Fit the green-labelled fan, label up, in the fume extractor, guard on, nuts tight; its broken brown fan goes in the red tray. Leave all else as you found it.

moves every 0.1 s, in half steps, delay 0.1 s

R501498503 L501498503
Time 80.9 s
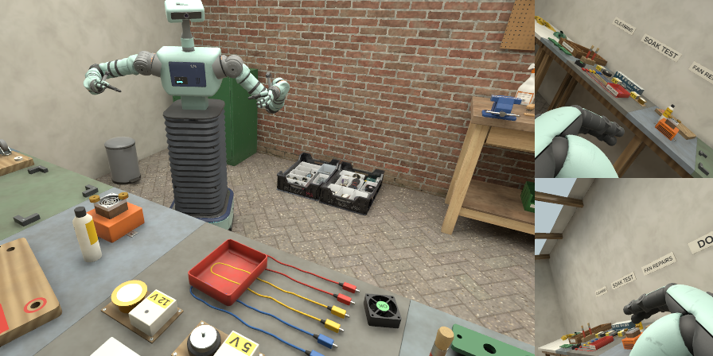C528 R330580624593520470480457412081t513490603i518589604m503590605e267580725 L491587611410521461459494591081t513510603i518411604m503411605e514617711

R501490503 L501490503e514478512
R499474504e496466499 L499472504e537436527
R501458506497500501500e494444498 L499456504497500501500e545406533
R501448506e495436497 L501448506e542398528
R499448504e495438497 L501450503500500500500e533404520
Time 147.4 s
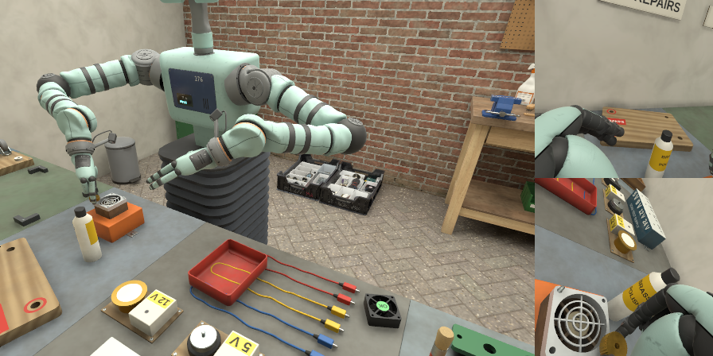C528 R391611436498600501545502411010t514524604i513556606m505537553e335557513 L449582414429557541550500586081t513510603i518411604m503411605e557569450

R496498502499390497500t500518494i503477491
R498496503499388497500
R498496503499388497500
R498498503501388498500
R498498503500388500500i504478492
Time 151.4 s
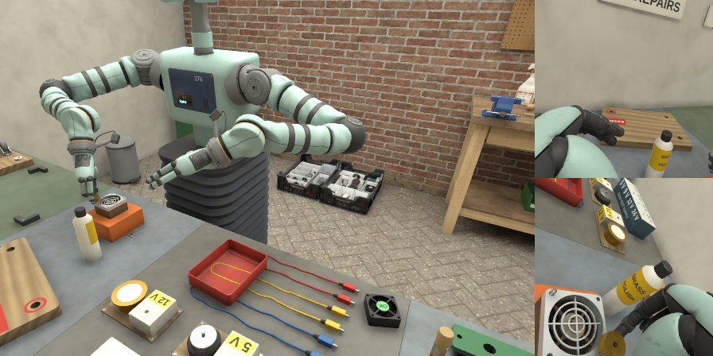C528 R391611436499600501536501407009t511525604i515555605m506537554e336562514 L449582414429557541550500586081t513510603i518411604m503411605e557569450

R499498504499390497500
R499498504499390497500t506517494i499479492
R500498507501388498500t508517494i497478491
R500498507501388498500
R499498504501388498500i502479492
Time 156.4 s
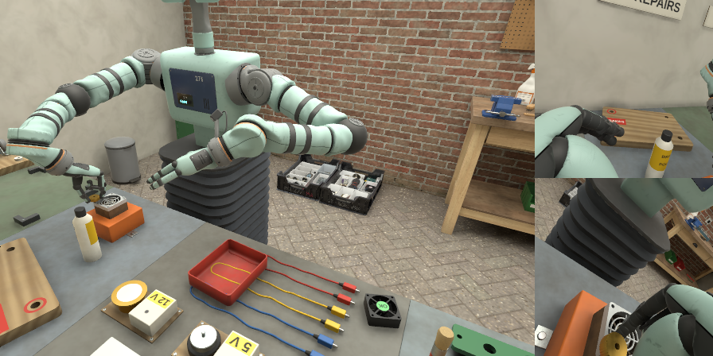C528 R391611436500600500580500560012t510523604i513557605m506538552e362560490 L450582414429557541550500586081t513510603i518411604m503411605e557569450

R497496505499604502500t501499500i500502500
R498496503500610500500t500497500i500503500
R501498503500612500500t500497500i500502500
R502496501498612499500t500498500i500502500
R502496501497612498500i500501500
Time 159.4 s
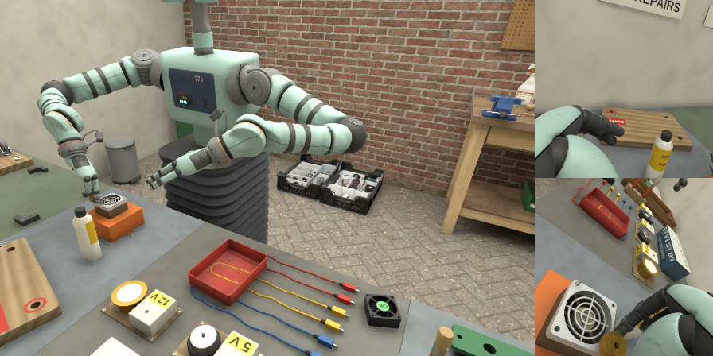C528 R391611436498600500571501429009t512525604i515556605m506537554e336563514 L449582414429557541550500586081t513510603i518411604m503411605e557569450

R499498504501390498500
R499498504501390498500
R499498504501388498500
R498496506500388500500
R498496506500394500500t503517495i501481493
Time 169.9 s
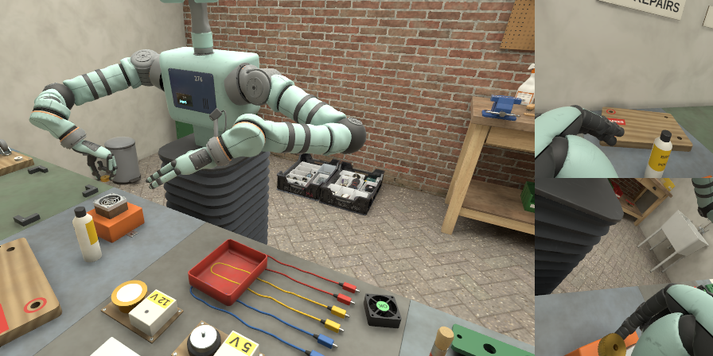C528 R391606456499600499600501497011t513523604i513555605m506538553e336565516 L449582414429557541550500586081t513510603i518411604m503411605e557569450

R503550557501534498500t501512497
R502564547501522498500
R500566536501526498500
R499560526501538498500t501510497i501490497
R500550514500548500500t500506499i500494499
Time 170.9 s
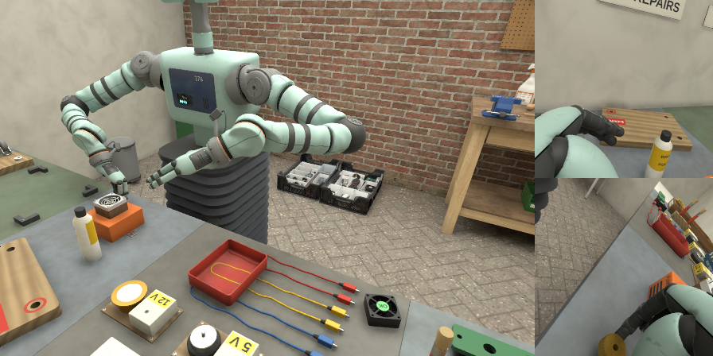C528 R392632470500600500577500436012t513522604i513555605m506538553e331581542 L449582414429557541550500586081t513510603i518411604m503411605e557569450

R498502503t500499500i500501500
Rt500498500i500502500
Rt500497500i500502500
Rt500494500i500506500m500500501
Rt500494500i500507500m500499505
Rm500500505
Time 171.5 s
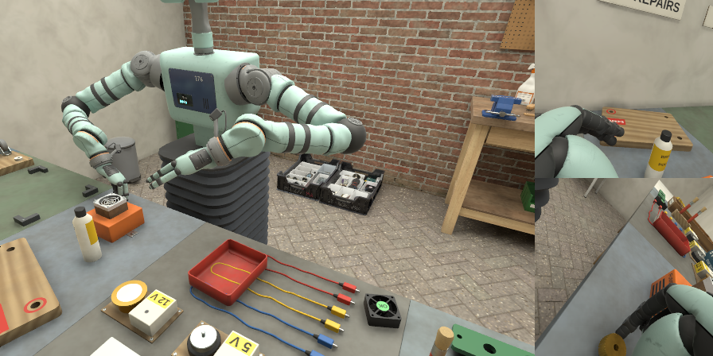C528 R392633470500600500577500436017t513519605i513559605m506538553e331581543 L449582414429557541550500586081t513510603i518411604m503411605e557569450

Rm499500505
R502494501t500498500m499500505
R502486501t500493500i500506500
R499476502501502498500t500488500i500512500
R498464499502508494500t500484500i500516500
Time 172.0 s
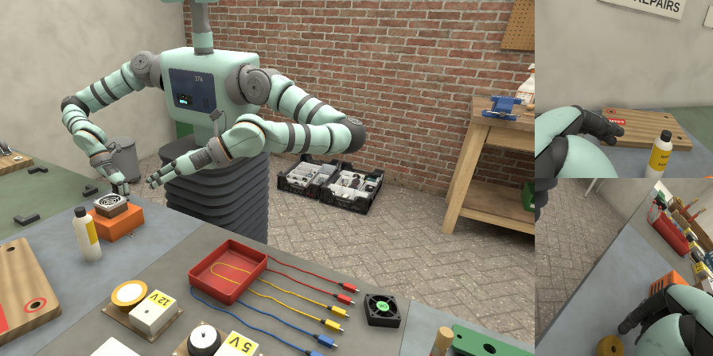C528 R392631470500600500577500436026t513513605i513566605m505537561e331581542 L449582414429557541550500586081t513510603i518411604m503411605e557569450

R499454494505518489500t500486500i500513500
R495452489511530483500
R493454486514538476500m500500501
R494458484516544472500
R492460483517548471500
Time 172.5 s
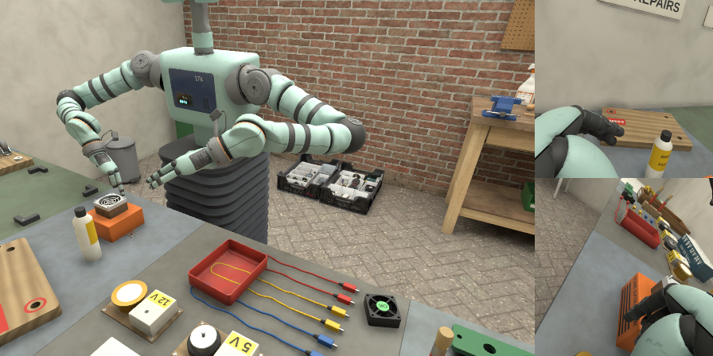C528 R391620467514599506562497421052t512495605i512583606m505537562e329576542 L449582414429557541550500586081t513510603i518411604m503411605e557569450

R491460484516548470500
R492464483516548470500
R490470479511548469500
R488474475505548467500
R488480471501548467500
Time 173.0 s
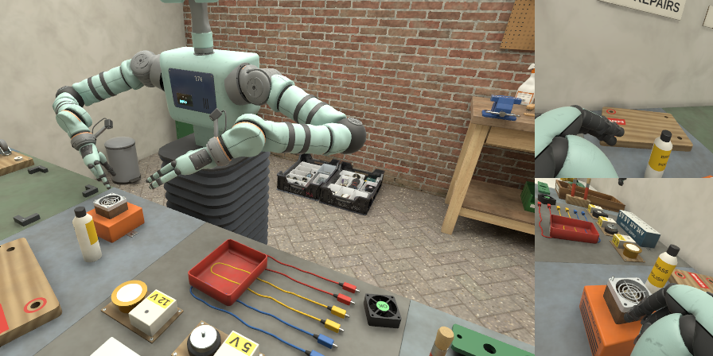C528 R390611462545589507519498402052t512495605i512583606m505537563e327573545 L449582414429557541550500586081t513510603i518411604m503411605e557569450

R489484466496550466500
R489486466495550465500e523554520
R491488467493548467500
R491488467492546468500
R493490471495540472500
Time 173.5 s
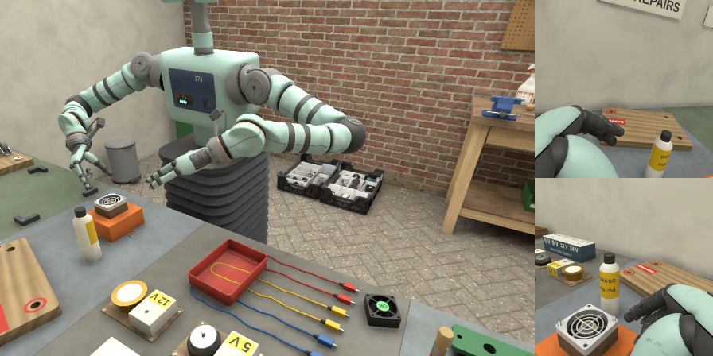C528 R387606451568570478473497404052t512495605i512583606m505537563e332584550 L449582414429557541550500586081t513510603i518411604m503411605e557569450

R496492481496530481500
R498494489496520488500
hold
hold
R502498501500500500500
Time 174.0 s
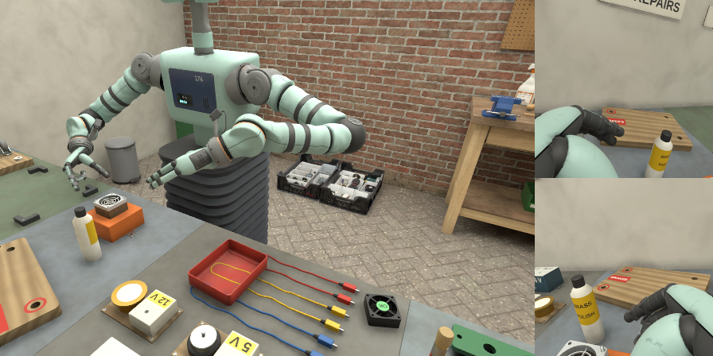C528 R386604446571558459450500413052t512495605i512583606m505537563e339595551 L449582414429557541550500586081t513510603i518411604m503411605e557569450

R506502499
R512508496t500502500i500499500
R523516491t500503501i500498501
R532522485t500509502i500491502m500500498
R533526483t501500500i500499500m501500500
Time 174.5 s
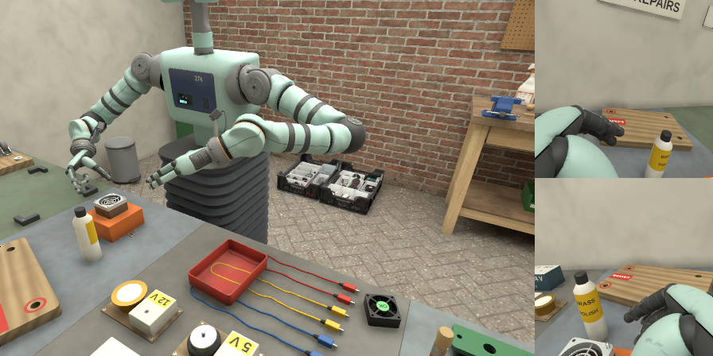C528 R389607444571558459450500413051t513497605i512582606m505537563e341598549 L449582414429557541550500586081t513510603i518411604m503411605e557569450

R532528485t500507501i500494501m500500499
R524524490t501513500i501488500m500500497
R515518496t500497499i500504499m500500501
R507512500t500496498i500505498
R504510501t499499500i500501500m500500501
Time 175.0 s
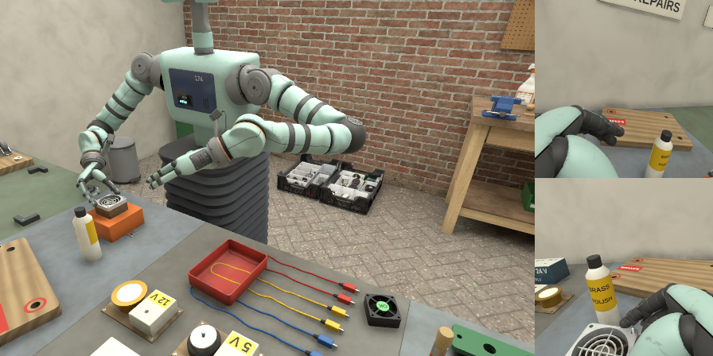C528 R396613440571557459450500413039t514504606i513574607m505537560e348604545 L449582414429557541550500586081t513510603i518411604m503411605e557569450

Rt500512500i501488500m500500497
Rt500520500i501479500m500500497
R499498502t500497499i500504499m500500501
Rt500501500i499500500m500500502
Rt500510500i500491500m500500499 Lt500498501i500502501m500503500
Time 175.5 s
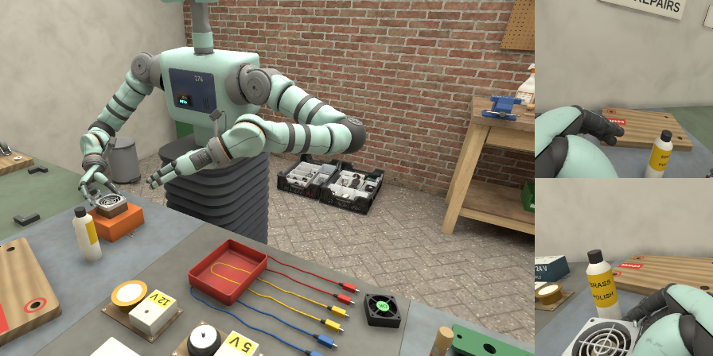C528 R397615440571558459450500413038t513505605i513573607m505537560e349604545 L449582414429557541550500586081t513510603i518411604m503411605e557569450

Rt501518500i501483500 Lt500495501i500505501m500505500
Rm500500497 Lm500505500
Rt500518499i501483499m500500497 Lt500495501m500501500
R499496502 Lt500488502i500506502m500503501
R499492502m500500497 Lt499500500i500501500m500501500
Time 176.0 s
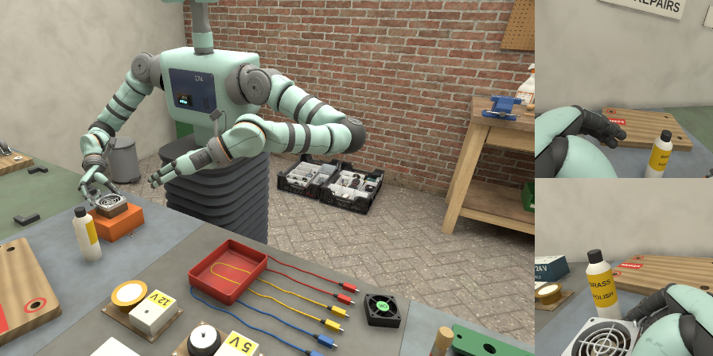C528 R397615440571558459450500413037t513505606i513573607m505537558e349604545 L449582414429557541550500586076t513505605i518416605m503415605e557569450

R499488502 Lt500502500
R499484502 Lt500505499i500498499
R501482503t501518499m500500498 L498498503
R501478503 L491502506
R498476503 L478510512
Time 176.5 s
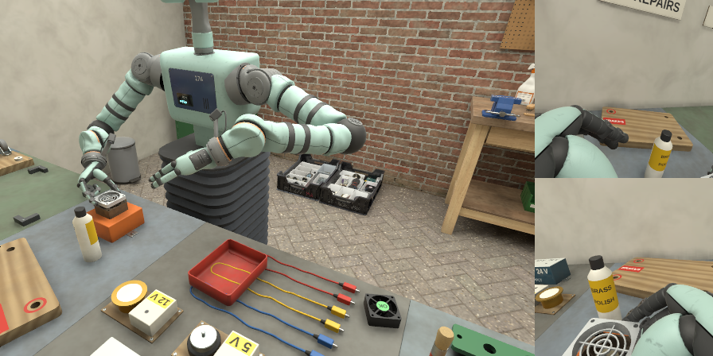C528 R397612440571558459450500413037t513505606i512572606m505537555e348604545 L449582414429557541550500586074t513504605i518420607m503416605e557569450

R494474506m500501498 L458522520
R486470510 L438532528
R469458520 L422538534500498500500e441564477
R453448534 L415542537e427580483
R438448545 L414546539
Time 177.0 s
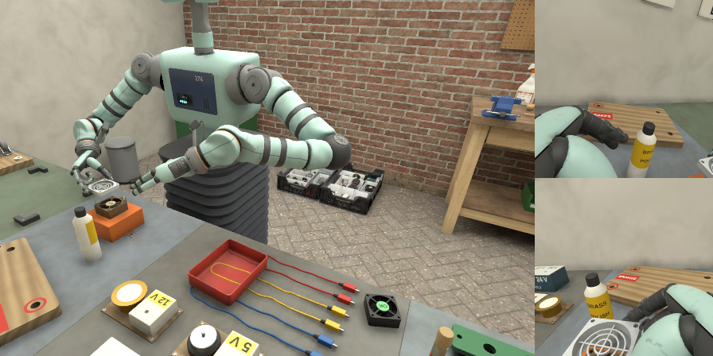C528 R392603443571558459450500413037t513505606i512572606m505538552e344600545 L434591421429557541550500587074t513505605i518420607m503416605e548579446

R428452553 L417548538
R425458558 L426548535
R424464562 L440548532
R427468559 L460536524
R435470550 L477522516
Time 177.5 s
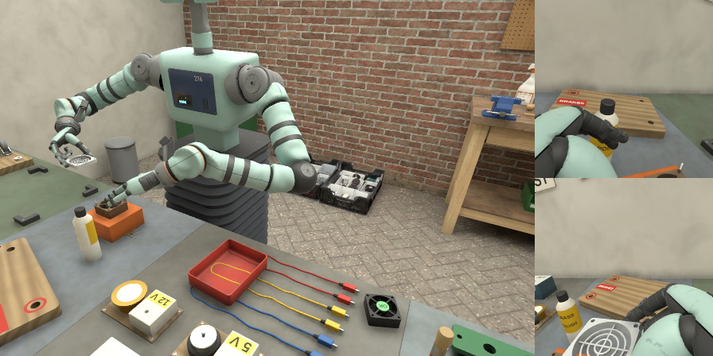C528 R372592458571558459450500413037t513505606i512572606m505538552e330582563 L413604430429557541550500587074t513505605i518420607m503416605e528598446

R454478536 L491510506
R473486523 L499502502
R488492511
hold
hold
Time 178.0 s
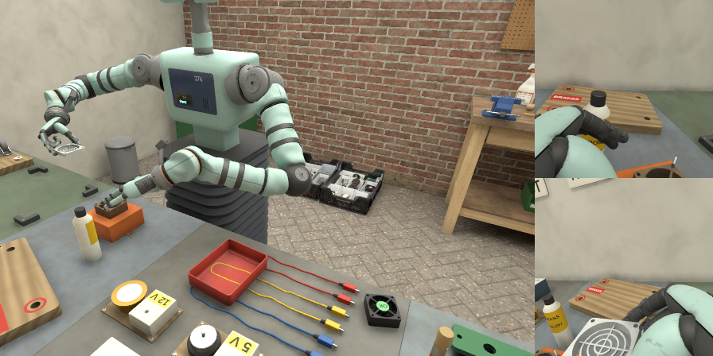C528 R362589465571557459450500413037t513505606i512572606m505538552e327568575 L411607431429557541550500587074t513505605i518420607m503416605e525601448

hold
hold
R504496501
L504498501
R504498501
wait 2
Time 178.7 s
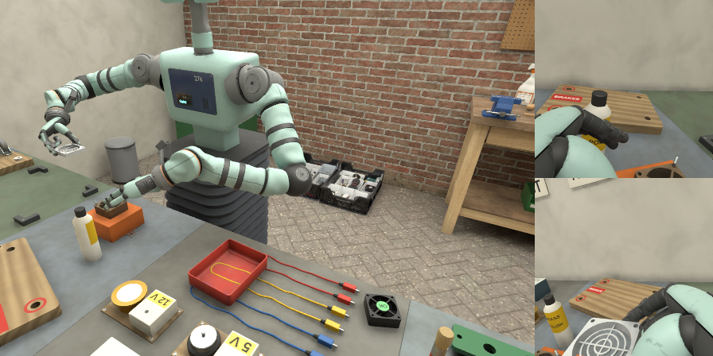C528 R363589465571557459450500413037t513505606i512572606m505538552e327569575 L411607431429557541550500587074t513505605i518420607m503416605e525601448

hold
L495500504
L487506508t500498500i500495499m500503500
L477516516i500498499
L469524520i500498499m500502500
Rt502517499 L464528522i500499499
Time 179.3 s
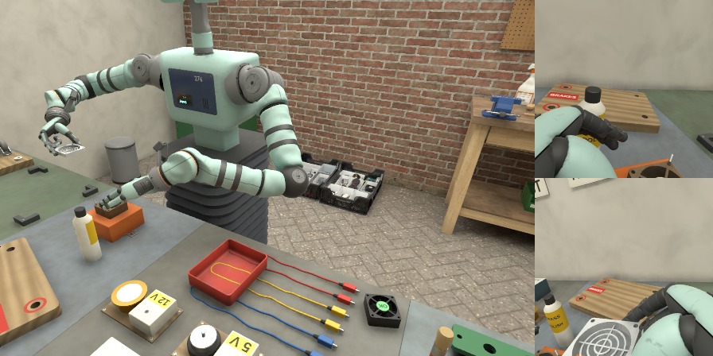C528 R363589465571558459450500413037t513505606i512572606m505538552e327569575 L408609433429557541550500587073t513503605i518418606m504418605e522603449

L467530521
L477526516i500497498
L486522510t500498500i500494498m500501500
L494514506t500490501i500499500m500504500
L498508503t500496500i500497498m500505500
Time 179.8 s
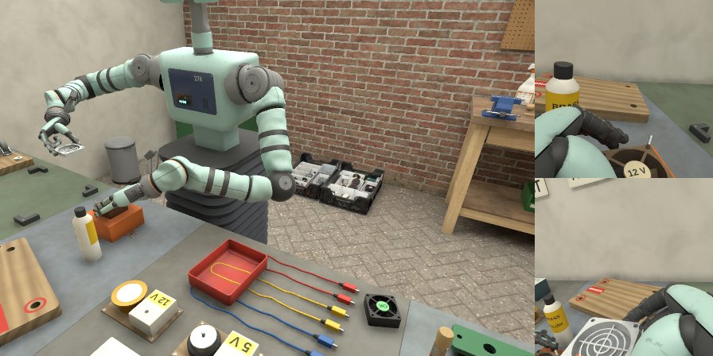C528 R363589465571557459450500413037t514505606i512572606m505538552e327569575 L401617437429557541550500587070t513502605i517420607m504419605e515609454

Lt500496500i500504499m500505500
Lt500504499i500505498m500505500
Lm500505500
Li500506499m500505500
Lt500489501i500501501
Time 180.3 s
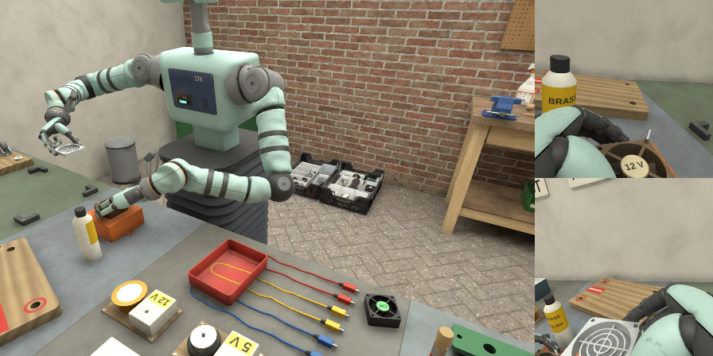C528 R363589465571557459450500413037t514505606i512572606m505538552e327569575 L400618438429557541550500587062t513500604i517425605m504426605e514610454

Lt501478499i500507501m500506499
Lt501470497i500512500m500508499
Lt501474497m500510498
Rt500517499 Li500513499m500511498
L501494498
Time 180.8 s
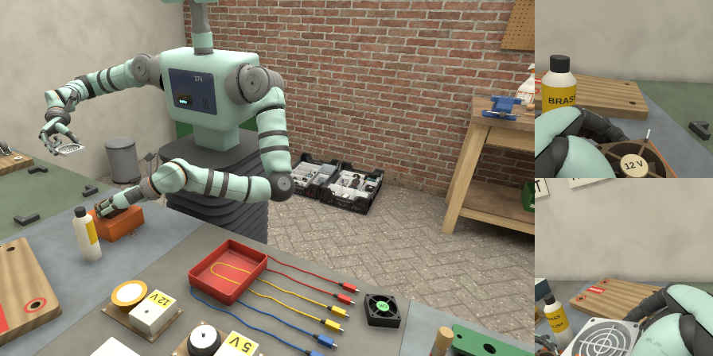C528 R363589465571557459450500413037t514505606i512572606m505538552e327569575 L400618438429557541550500587055t513495605i517427606m504427605e514610455

L503488499
L503478499
L502466501
L502456501
L503450499
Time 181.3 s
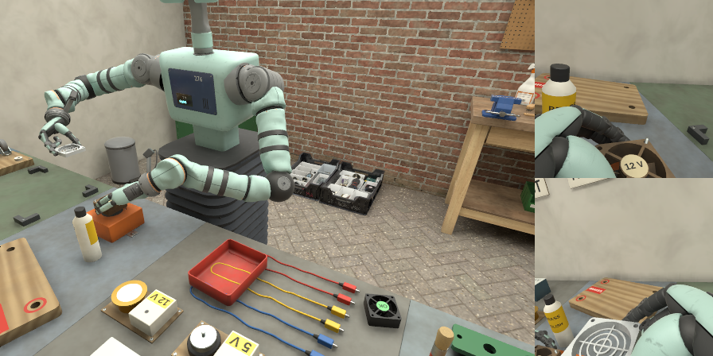C528 R363589465571557459450500413037t513505606i512572606m505538552e327569575 L400615438429557541550500587055t513495605i517428606m503428605e514609453

L506456499
L513468494
L528474487
L545470480
L561472471
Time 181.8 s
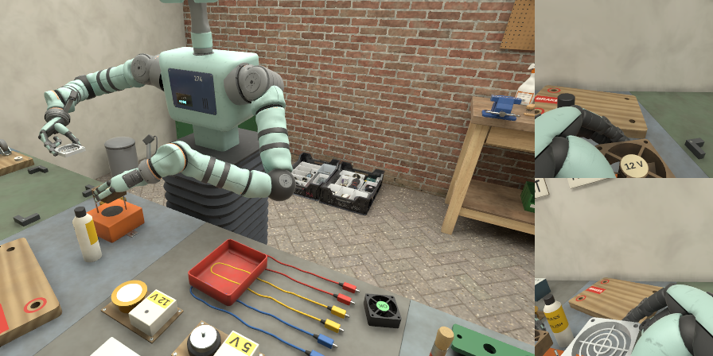C528 R363589465571557459450500413037t513505606i512572606m505538552e327569575 L403605436429558541550500587055t513495605i517428606m503428605e515605449

L573480462
L584490458
L588502455
Rt499517499 L589508454
L589508454
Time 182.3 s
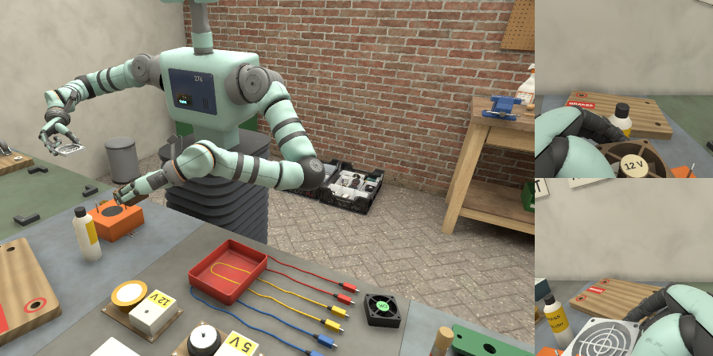C528 R363589465571557459450500413037t513505606i512572606m505538552e327569575 L423602425429557541550500587055t513495605i517428606m503428605e535594447

L588510455e567446518
L588510455e556454521
L589508454e547464524
L588510455500502500500e535480526
L588510455e526496529
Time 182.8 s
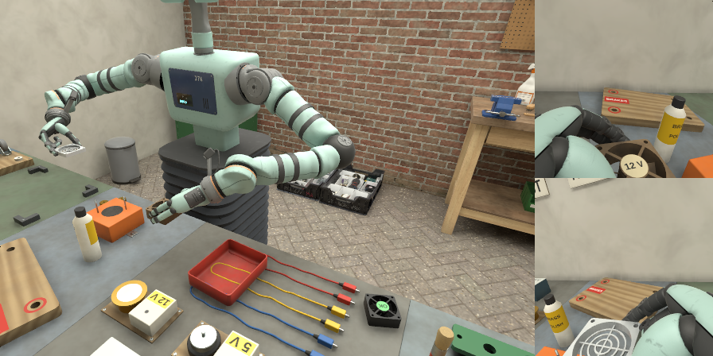C528 R363589465571557459450500413037t512506605i512573606m505538552e327569575 L447605412429557541549500587055t513495605i517428606m503428605e553580452

L588510455
L587512457
L583520459
L572528464
L562536469
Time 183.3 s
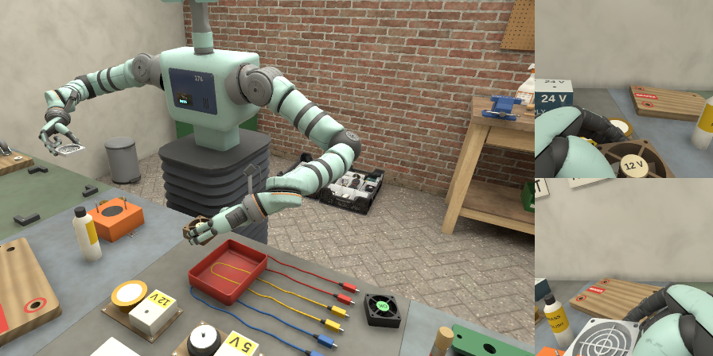C528 R363589465571558459450500413037t512506605i512573606m505538552e327569575 L471609399429557541550500587055t513495605i517428606m503428605e558581459

L549534477
Rt502517499 L531526487
L516516494
hold
hold
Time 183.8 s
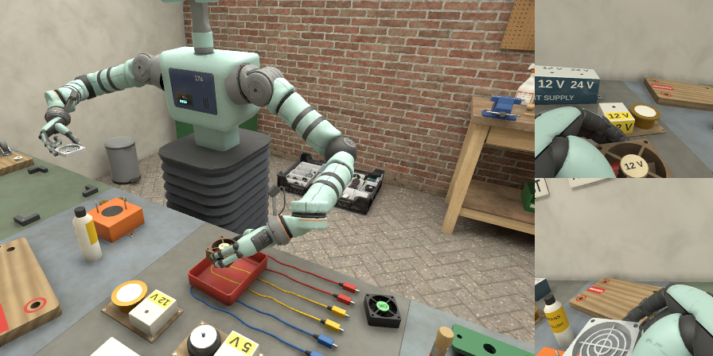C528 R363589465571558459450500413037t513506605i512572606m505538552e327569575 L482617392429557541550500587055t513495605i517428606m503428605e556586460

hold
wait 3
L499496502
hold
hold
L501506503
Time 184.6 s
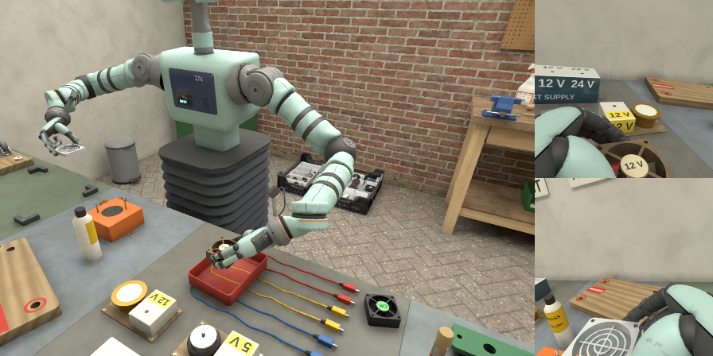C528 R363589465571558459450500413037t513506606i512572606m505538552e327569575 L482617392429557541550500587055t513495605i517428606m503428605e556586460

L501518503
L501532503499502502500
L501542503
L501540503
L501532503t501481498i500509499m500508499
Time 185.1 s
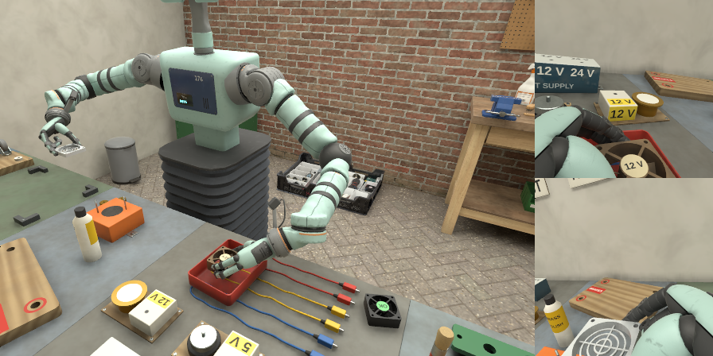C528 R363589465571558459450500413037t513506606i512572606m505538552e327569575 L482626393429557542551500586055t513495605i517428606m503428605e553590461

L501520503t500494500i500503500m500503500
L502508501t500501500i500499500m500499500
Lt500501500i500499500m500499500
L501498503t500501500i500498500m500498500
Lt500502500i500498500m500498500
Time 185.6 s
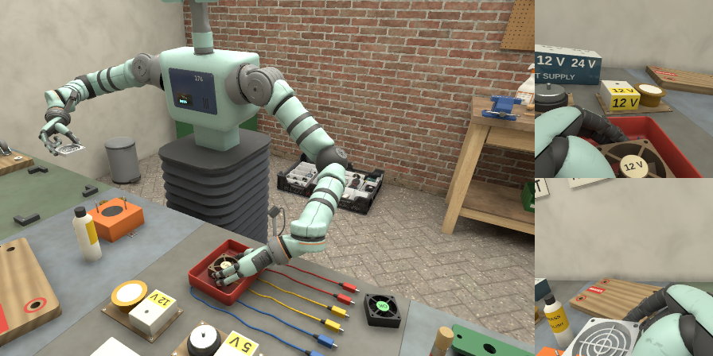C528 R363589465571558459450500413037t513506606i512572606m505538552e327569575 L482630393429557542551501586059t512497605i517426606m503426605e551593461

Lt500506500i500494500m500493500
Li500494500m500493500
hold
hold
L500492500i500499500
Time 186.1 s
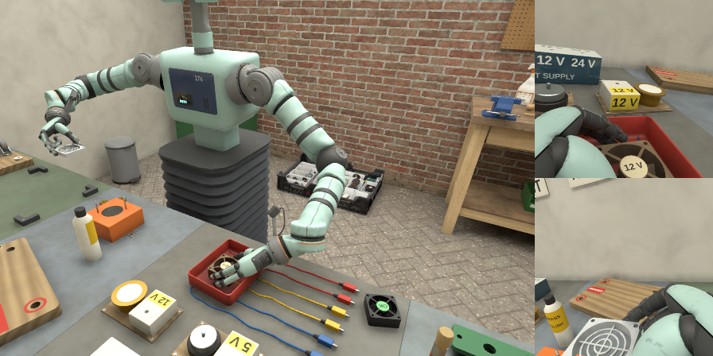C528 R363589465571558459450500413037t513506606i512572606m505538552e327569575 L482630393429557542551500586071t512503605i517420606m503419605e551593461

L502486501
L502486501e498506503
Le483526510
L501496503e471538514
L501490503t500503500i500497500m500497500e472534513
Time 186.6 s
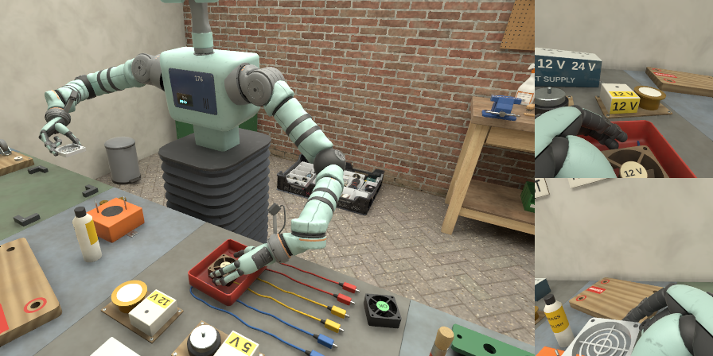C528 R363589465571558459450500413037t513506606i512572606m505538552e327569575 L482628392429557541551501586072t512503605i517419606m503419605e550595462

L503472502e487516506
L511456498e506494499
L523450494e519478493
L539452492500498500500e524474497
L557458490500492500500
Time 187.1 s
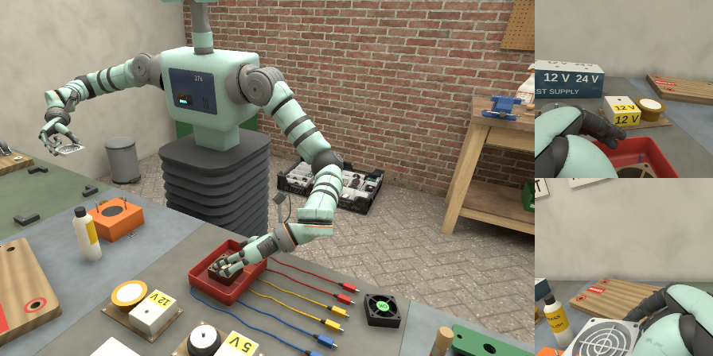C528 R363589465571558459450500413037t513506606i512572606m505538552e327569575 L486620391429557541551500586078t512506604i518416606m503416605e549597463

L570468489500482500500
L574480490500470500500
L573488491500458500500
L573496491500448500500
L572500490500444500500
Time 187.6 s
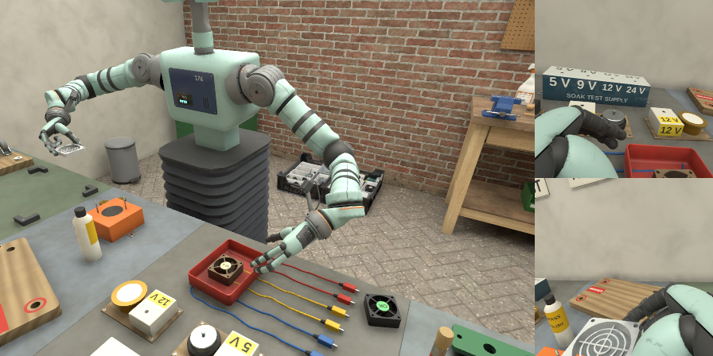C528 R363589465571558459450500413037t513506606i512572606m505538552e327569575 L505614387421557521525500597078t512506604i518416606m503416605e557592471

L570500492500442500500
L568500492500442500500e519500558
L569502491500442500500e514498551
L569502491500440500500e509500544
L566500491498442499500e492518538
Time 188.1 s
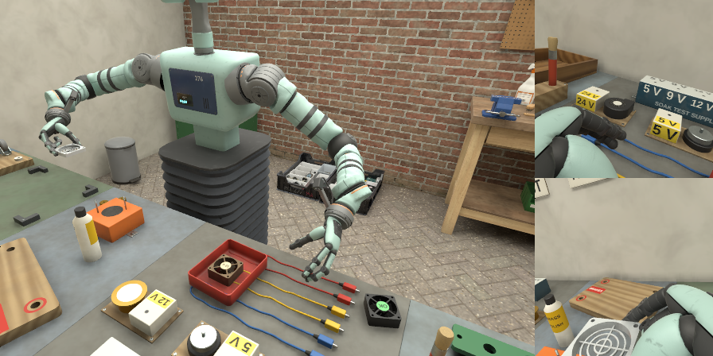C528 R363589465571558459450500413037t513506606i512572606m505538552e327569575 L525615382422558476471499596078t512506604i518416606m503416605e564592486

L564500490498442499500e467548528
L567500490500440500500e444568518
L567502490500440500500e427576504
L565502489500440500500e418572489
L567504487500440500500e417562473
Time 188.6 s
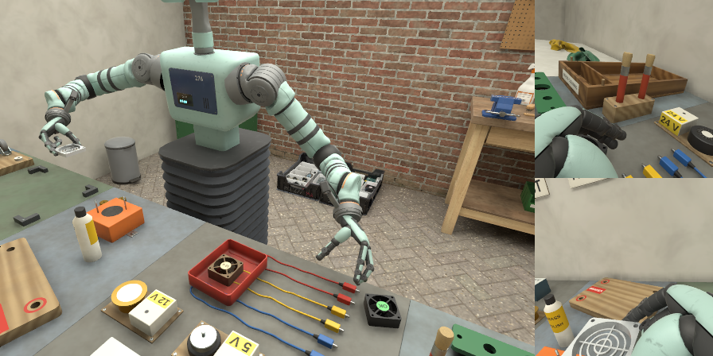C528 R363589465571558459450500413037t513506606i512572606m505538552e327569575 L544615378446557439425500566078t512506604i518416606m503416605e554604493

L568508485501440498500e417550461
L568512485501442498500
L563516485500446500500
L555516486502454501500
L537512491503468499500
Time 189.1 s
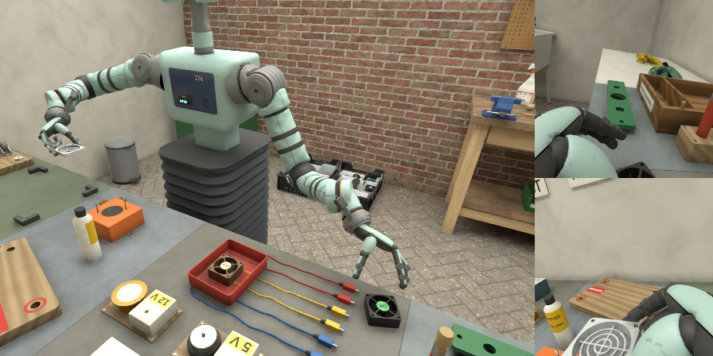C528 R363589465571558459450500413037t513506606i512572606m505538552e327569575 L564618373483557420402500521078t512506604i518416606m503416605e534615484

L521508495501480498500
Rt500517499
hold
hold
L502498501
hold
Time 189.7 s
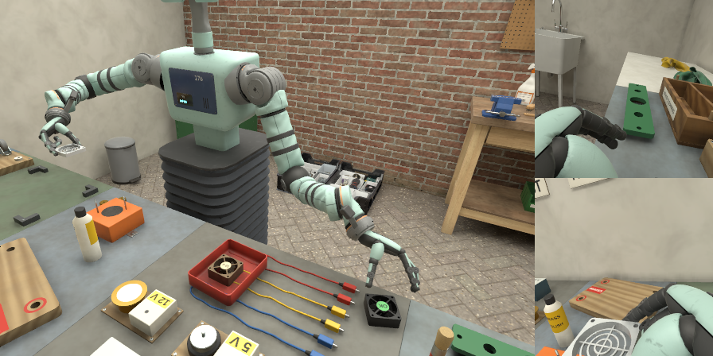C528 R363589465571558459450500413037t513506605i512572606m505538552e327569575 L568620372493557418400500508078t512506604i518416606m503416605e528617478

L497504498
L491514496t500499500i500499500m500502500
L488526492t500497500i500502500m500503500
L486534488500502500500i500502500
L487536487i500502500e496500495
